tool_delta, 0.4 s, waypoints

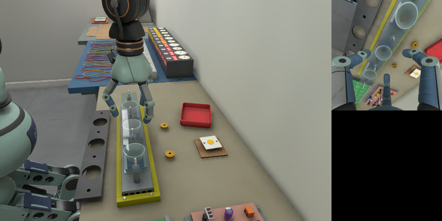R -75 299 487, 0 100 0, 98 0 19, 81, tips 0 -49 146, 42 24 146, -42 24 147. Base. Camera 414, 1 52 85, 100 -1 0

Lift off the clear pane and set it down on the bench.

R499500533500500500501t500499500i500501500m500500500 B500500500
